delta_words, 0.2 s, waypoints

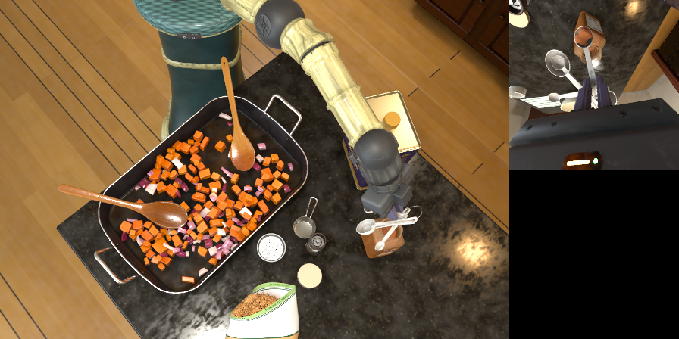R 306 995 274, 38 88 -28, 62 -2 79, 11. Camera 1239, 1 94 35, 100 -1 0

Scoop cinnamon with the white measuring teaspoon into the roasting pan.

R left 60 down 10 away 20 tipaway 8 cw 2 tipleft 10 close 11
